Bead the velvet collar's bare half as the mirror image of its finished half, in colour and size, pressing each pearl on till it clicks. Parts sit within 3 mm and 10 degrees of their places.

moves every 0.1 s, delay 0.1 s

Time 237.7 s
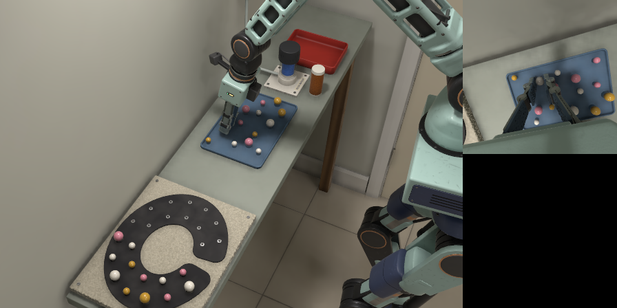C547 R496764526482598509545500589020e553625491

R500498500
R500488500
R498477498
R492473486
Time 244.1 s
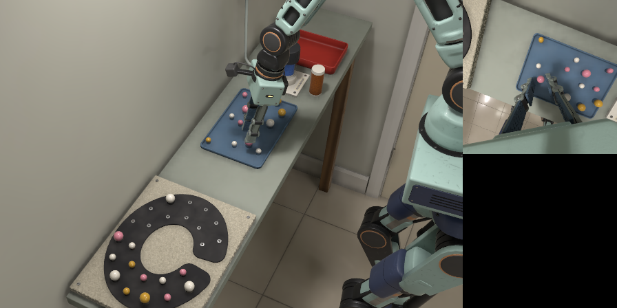C547 R510757513479598496483500599029e568614501

R500504500
R500512501
R499517501
R499515501
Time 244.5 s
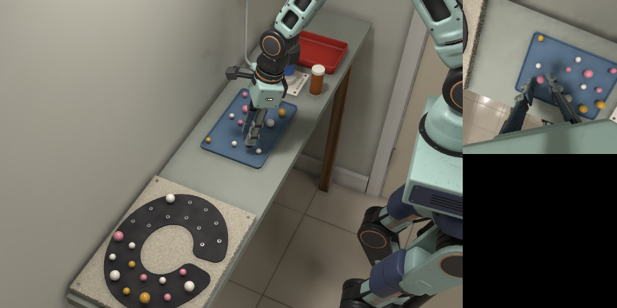C547 R510762514480598496483500599029e566617503

R500510500
hold
hold
hold
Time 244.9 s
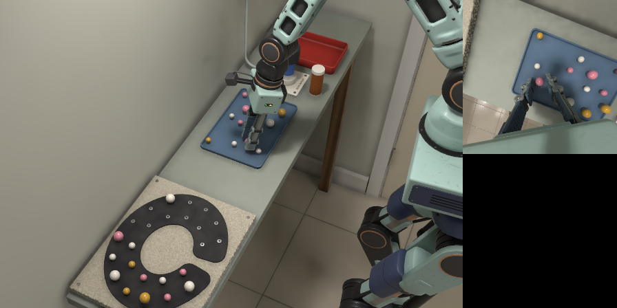C547 R510764514480598496483500599029e564619504

R500500499500500500471
hold
R500500500
hold
hold
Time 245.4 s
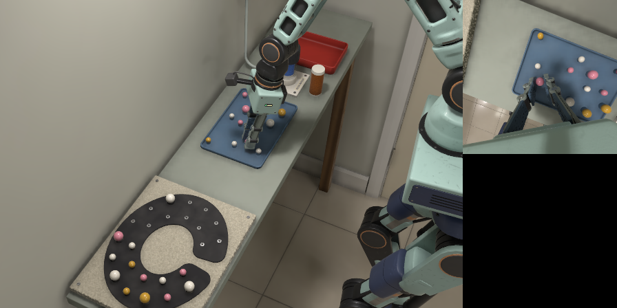C547 R510764513480598496484500599020e564619504

hold
R499492500
R499479500500501500500
R491472491500503500500
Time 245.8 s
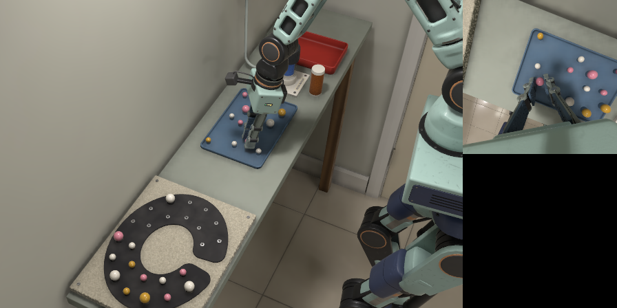C547 R510762514479598496484500599019e566616502

R477474478500507500500
R464482467501511500500
R460492462501512500500
R458498460500512500500
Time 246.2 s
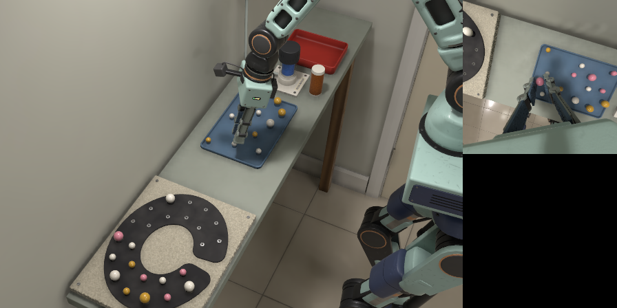C547 R499752503479598499496500600019e563615486

R458501461500511500500e478515459
R458501461500512501500e479518459
R458500460500512501500
R459500461500511501500
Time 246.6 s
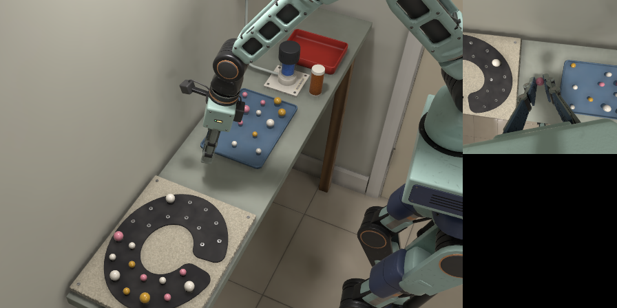C547 R479752484480598504516500599019e554622469

R458500461500511501500
R458500461500512501500
R458500460500512501500
R459502461500511501500
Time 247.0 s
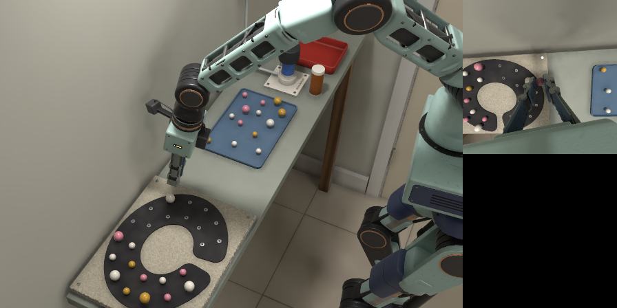C547 R463752469481598507531499595019e547635455

R458504462499511501500
R464508467499509501500
R474515475
R484514485500501502500
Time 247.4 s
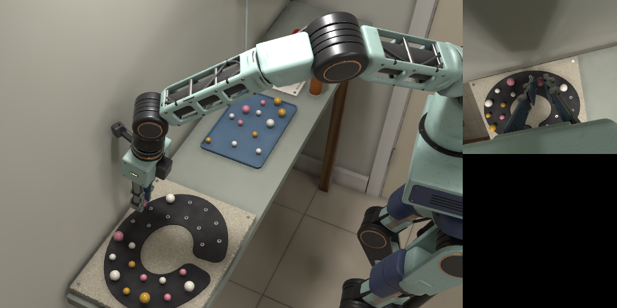C547 R447755454483598510544499590019e539652448

R493508494
hold
hold
hold
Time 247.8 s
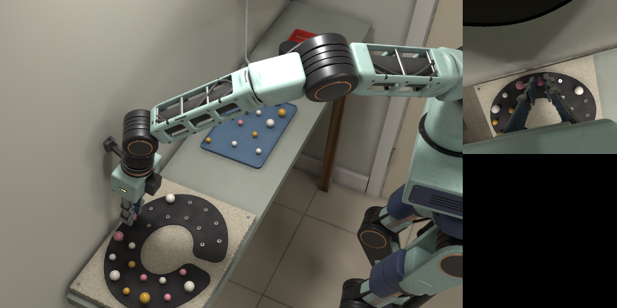C547 R444758452481598510545500590019e538655447

hold
R499501501
R499503501
R500505501
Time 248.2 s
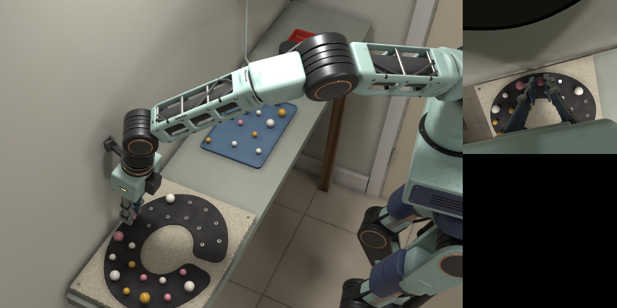C547 R444758452481598510545500590019e538655447

R500506500
hold
hold
hold
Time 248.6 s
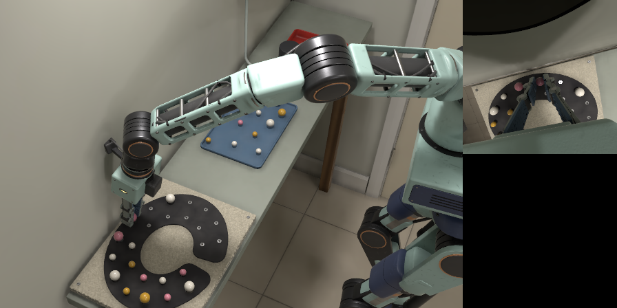C547 R444760452481598510545500590019e538656447

R500509500
R500516500
R500518500
hold
hold
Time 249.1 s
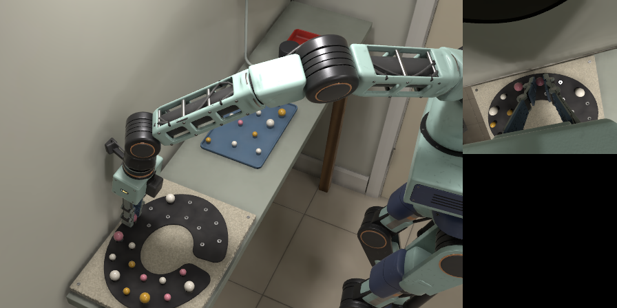C547 R444760452480598510545500590019e537656447

R500507499
R500500499
R500498499
hold
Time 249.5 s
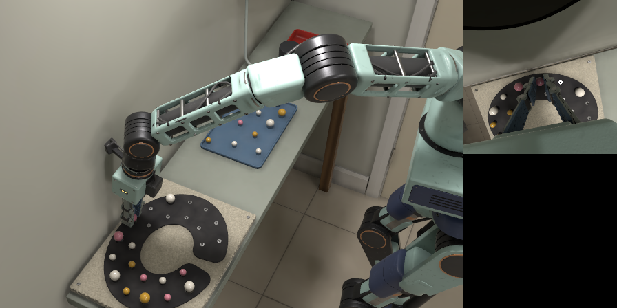C547 R444760452481598510545500589019e538656447

hold
R500497500500500499510
R500497500500500499506
hold
R500501500500500500500
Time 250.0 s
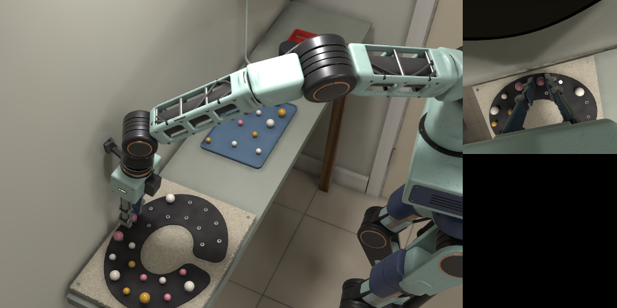C547 R444759452482598510545500589026e537656447

R503496504
R510487510
R519482520
R530486534
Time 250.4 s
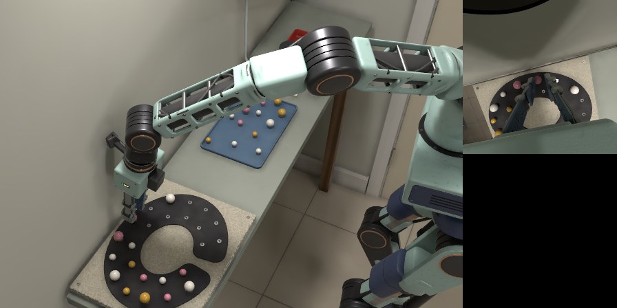C547 R448755456481598510545500590026e540648449

R537493540e518462511
R539498541
R539499541
R538500542
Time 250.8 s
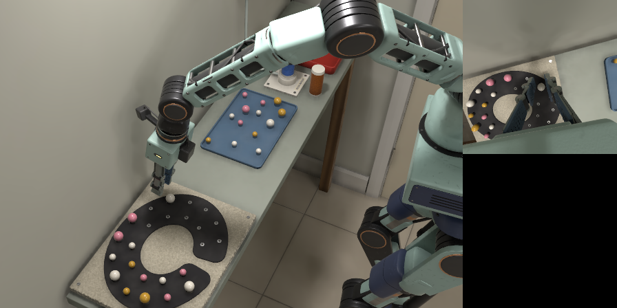C547 R466753476481598509544500590026e548633455

R539500542
R538500540
R538500540
R538500540
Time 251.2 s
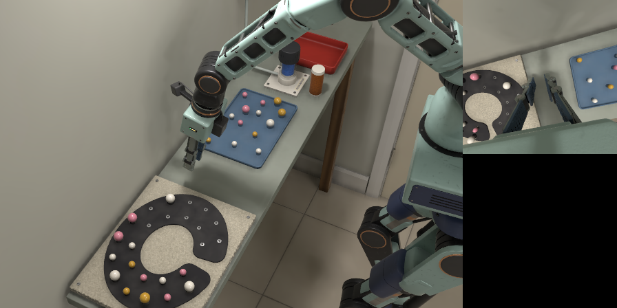C547 R481753491481598509544500590026e554623466

R538501541
R538502542
R534506536
R526510528
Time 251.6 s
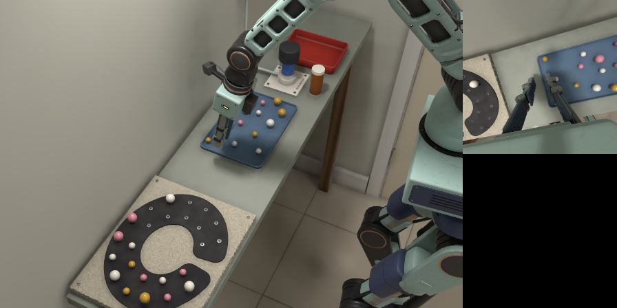C547 R497754508481598509544500590026e559617478

R516511517
hold
R501501501
hold
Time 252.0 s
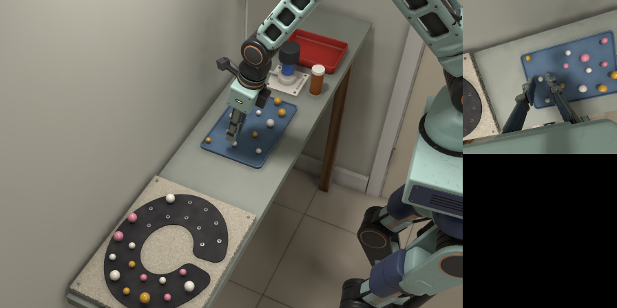C547 R501757512481598509544500590026e559617482

hold
R500510500
R500518500
R500519500
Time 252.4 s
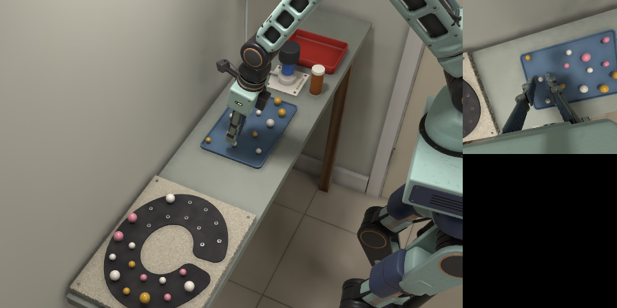C547 R501761512482598509544500590026e557619483

R500513500500501500500
R500507500
hold
hold
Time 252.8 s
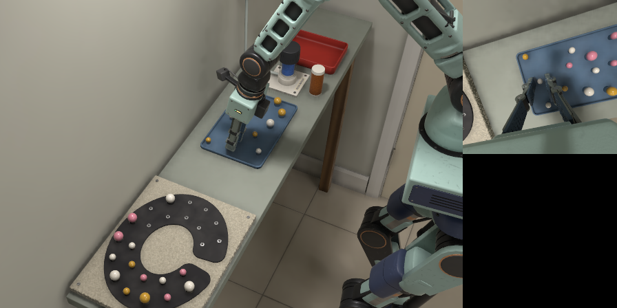C547 R501765512482598509545500589026e555622484

hold
R500500500500500500475
hold
hold
hold
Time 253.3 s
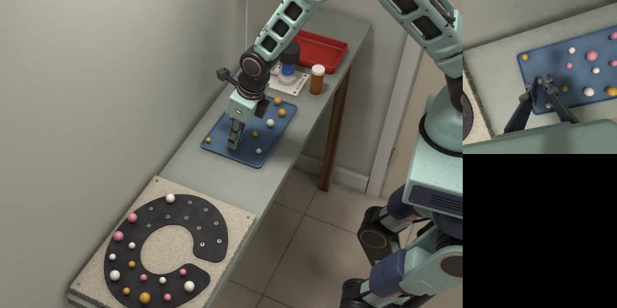C547 R501765512482598509545500589013e555622484

hold
hold
R500494500
R500482500
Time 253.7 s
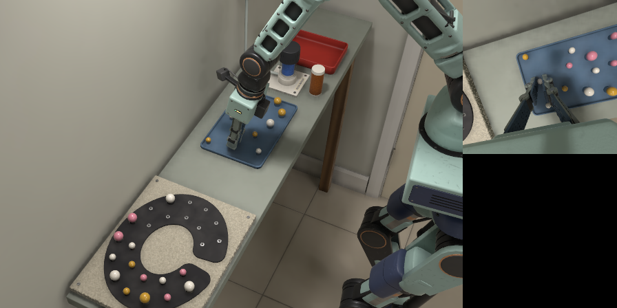C547 R501764513482598509545500589013e555621484

R495474492
R485473479
R476480469
R471490463
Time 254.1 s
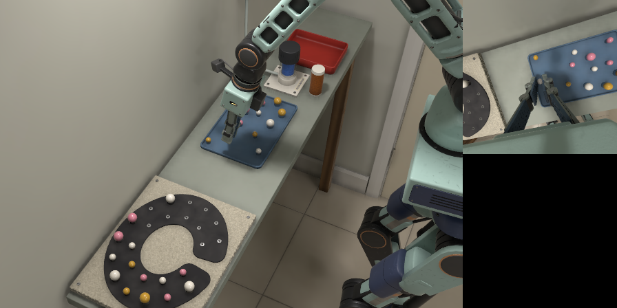C547 R494753503482598509545500589013e559617475

R469497459
R468500458
R469500459e490515471
R469500458e490516472
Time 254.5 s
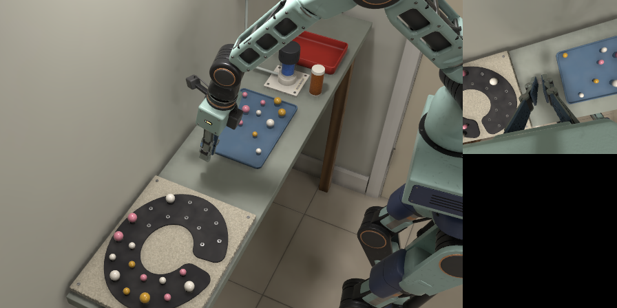C547 R482752487482598510545499589013e555623462

R470501459e490516476
R469501459e490518478
R468500459e490520479
R469500460e490521480
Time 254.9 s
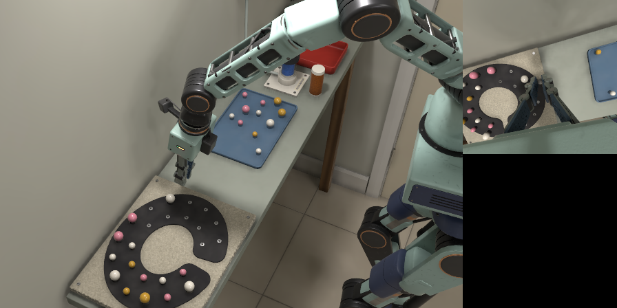C547 R468752469482598510545499589013e550631452

R469501459e489524481
R470505459e488527483
R474510465499499501500e488527487
R481515475
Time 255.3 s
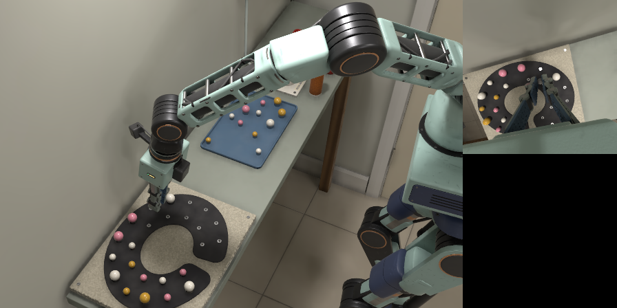C547 R456754453482598510545499589013e545643444

R490514487
R496507495
hold
hold
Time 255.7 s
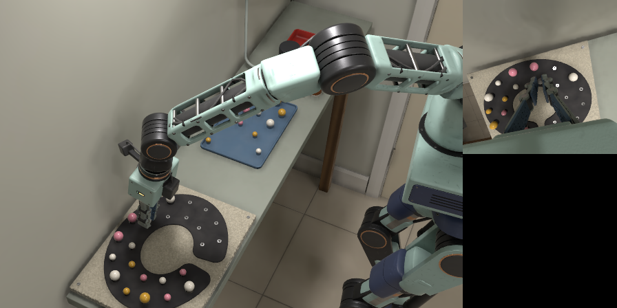C547 R453758449482598509545500589013e543647443

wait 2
R500501500
R500503500
R500506500
R500506500
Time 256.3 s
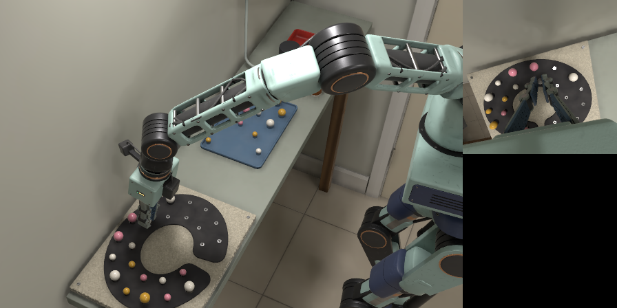C547 R453759449482598509545500589013e543648443

R500504500
hold
hold
R500510500
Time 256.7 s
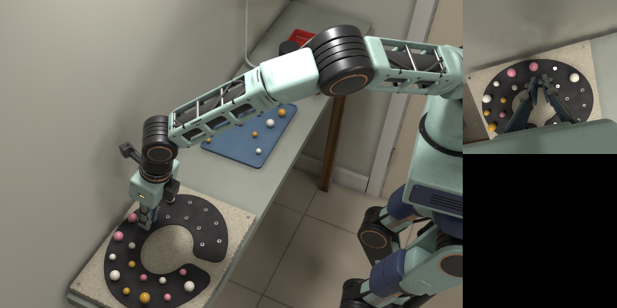C547 R453760449481598509545500589013e542648443

R500517500
R500518500
hold
hold
R500508500
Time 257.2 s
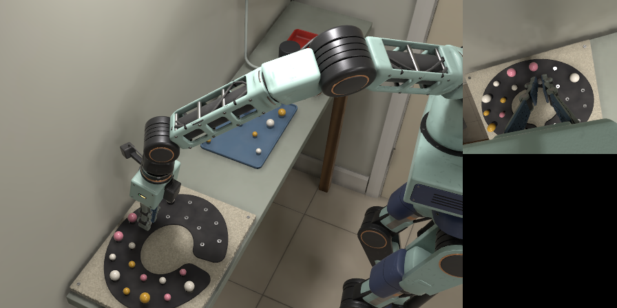C547 R453760449481598509545501589013e542649443

R500500500
R500498500
hold
hold
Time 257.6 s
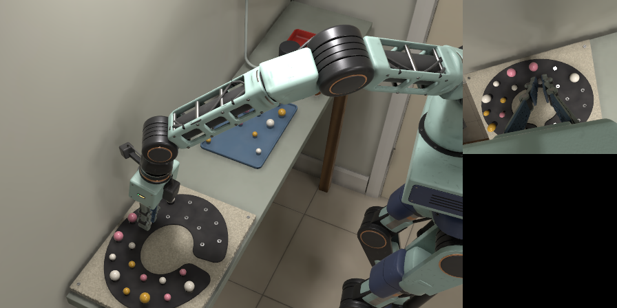C547 R453760449481598509545500589013e542648443

R500498500500500500510
hold
hold
hold
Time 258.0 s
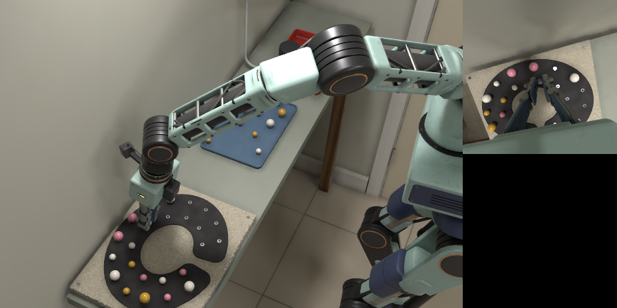C547 R453760449481598509545500590023e543648443

R502495504
R505486509
R510481521
R518485534
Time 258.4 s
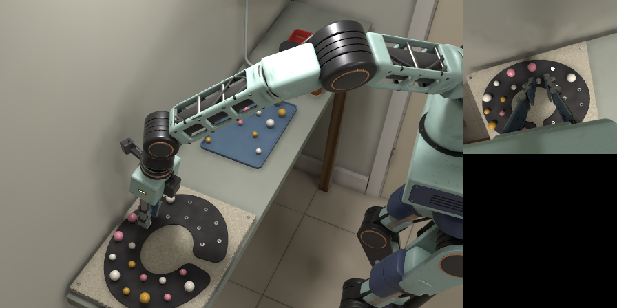C547 R454756452481598509544500590023e545643445

R523493544
R524497547
R524499548
R525500546
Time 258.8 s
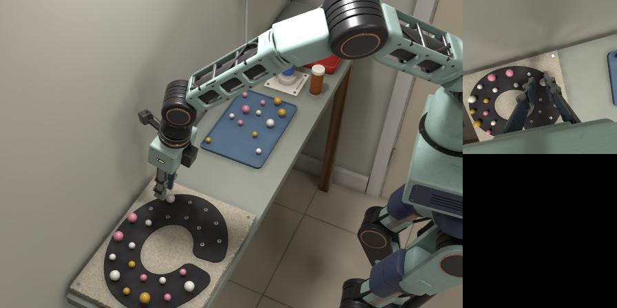C547 R464753470481598509544501590023e548632455

R525500547
R524500547
R524500546501501499500
R525500547
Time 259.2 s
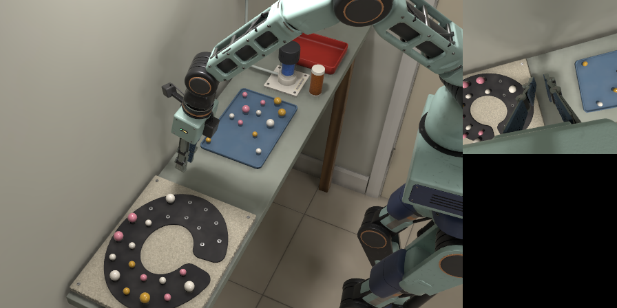C547 R476753493481598509545500589023e551625467

R525500547
R525501548e507492527
R525500547e508493527
R525500547e508494529
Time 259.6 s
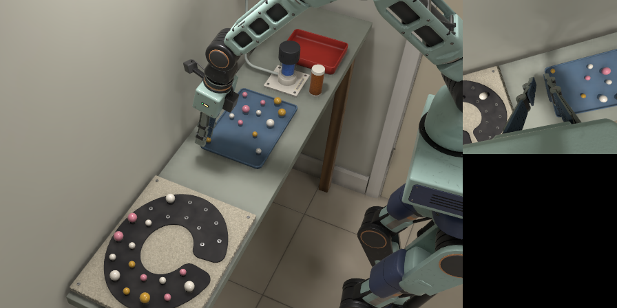C547 R485753511481598509545500589023e554622479

R525501547e508495530
R524503547e508497531
R521506540e506500528
R516510530e502504523
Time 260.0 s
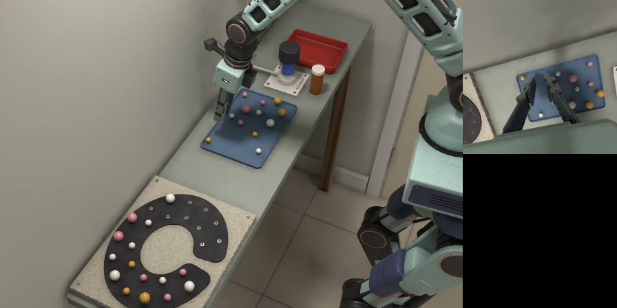C547 R496754531481598509545500589023e558620492

R510510518e499505515
R504506508e499503506
Re499501500
hold
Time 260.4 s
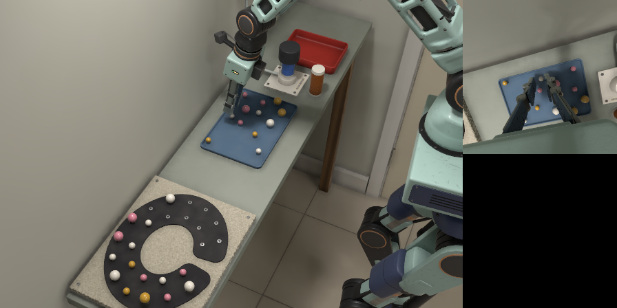C547 R500757538481598509545500589023e557622496

hold
R500509500
R500518500
R500518501
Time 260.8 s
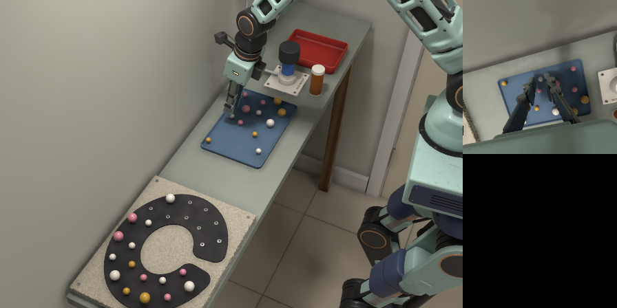C547 R500760537482598509545500589023e556624497

R500514500
R500507499
hold
hold
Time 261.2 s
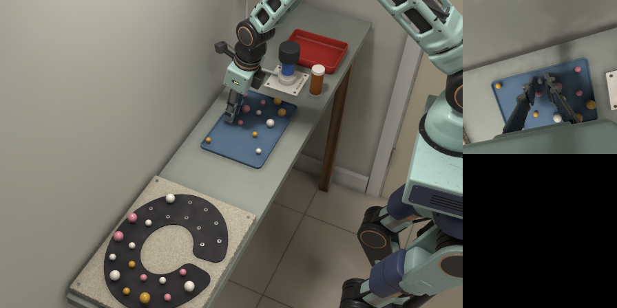C547 R500765537482598510545500589023e554626499

hold
R500500501500500500477
hold
R500500500
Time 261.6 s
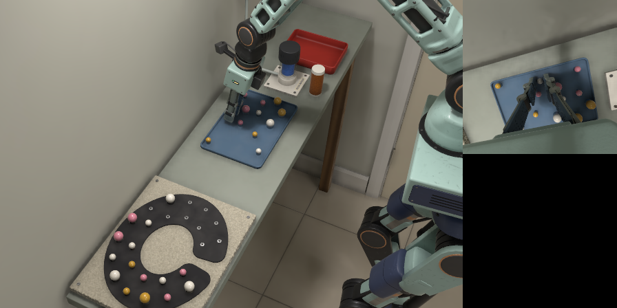C547 R500765538482598510545500589014e554626499

hold
hold
hold
R500492500
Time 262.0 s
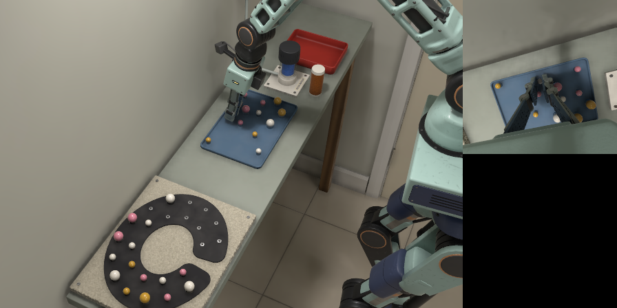C547 R500765538482598510545500589013e554626499

R499479500
R494471490
R483474472
R475482459
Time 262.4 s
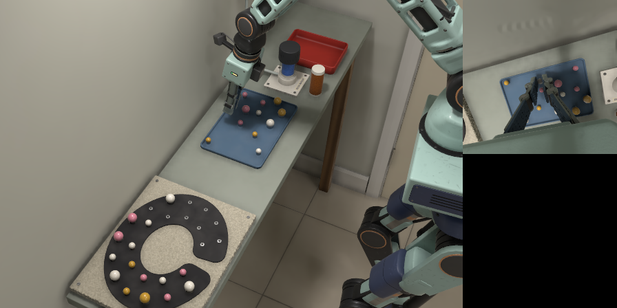C547 R496754532481598509545500589013e557621492

R471492453
R470498451
R470501451
R471501452
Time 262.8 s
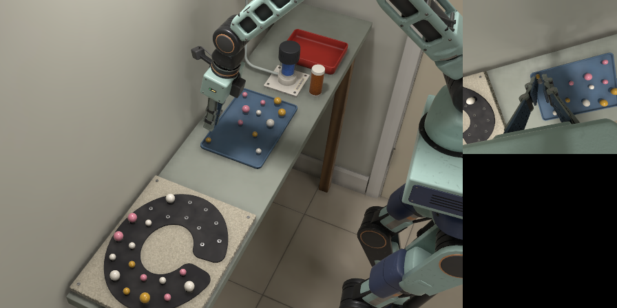C547 R484753512482598510545499589013e553623477

R471500452
R471500451
R471500452
R471500452499499501500
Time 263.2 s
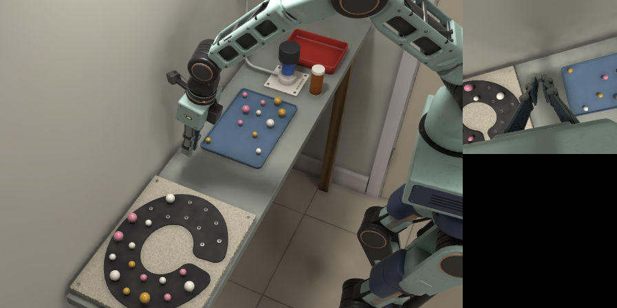C547 R471752491482598510545499589013e549628465

R471500451
R470501451e491522471
R470504451e490526471
R475509457e489526479
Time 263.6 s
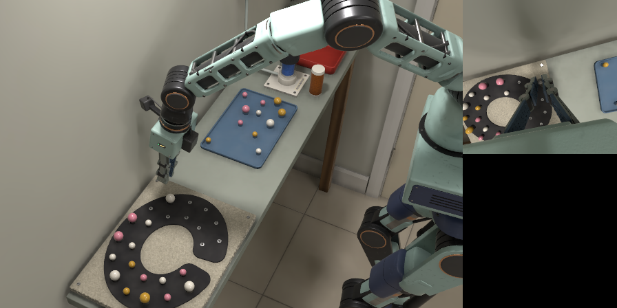C547 R458753470482598509545500590013e545638453

R482515470e490523487
R489515483e492517493
R495508493e497507498
Re500500501
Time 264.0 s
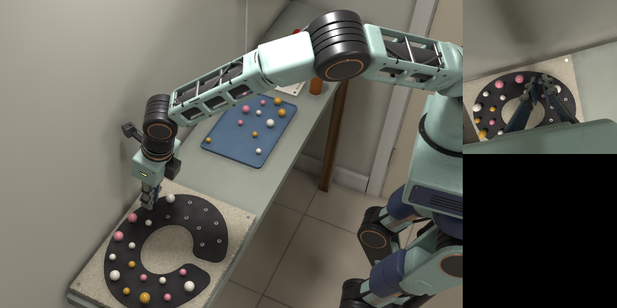C547 R453758461481598509545500590013e542646449

hold
hold
hold
R500501500
R500503500
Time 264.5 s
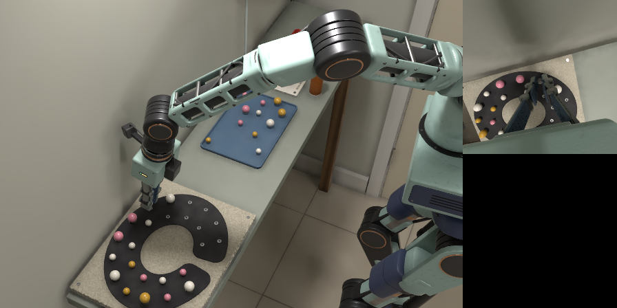C547 R453758461481598509545500590013e542645449

R500506500
R500506500
R500504500
R500504500
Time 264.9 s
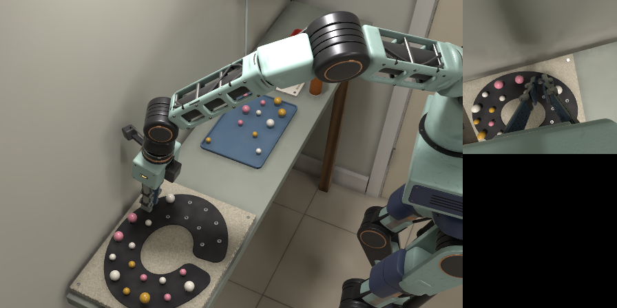C547 R453760461481598509545500590013e541646449

hold
hold
R500509500
R500516500
R500518500
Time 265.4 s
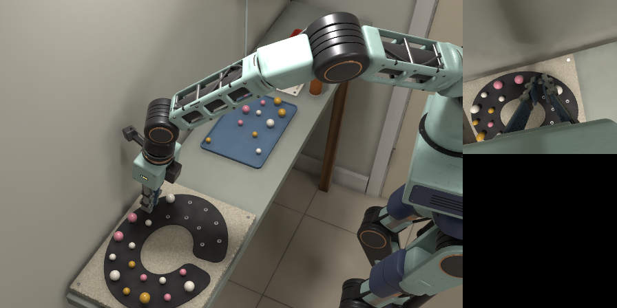C547 R453760461481598509544500590013e541647449

hold
hold
hold
R500506500
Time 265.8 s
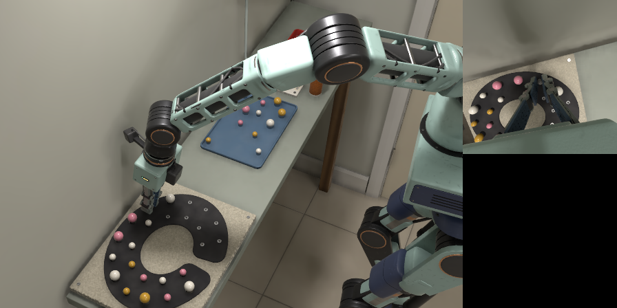C547 R453761461480598509544501590012e541647449

R500499500
R500498500
hold
hold
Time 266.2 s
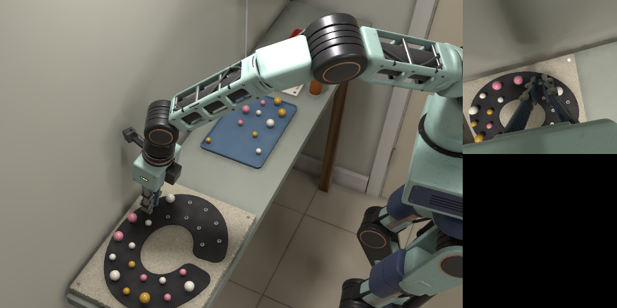C547 R453761461481598509544500590012e541647449

R500498500500500500510
hold
hold
hold
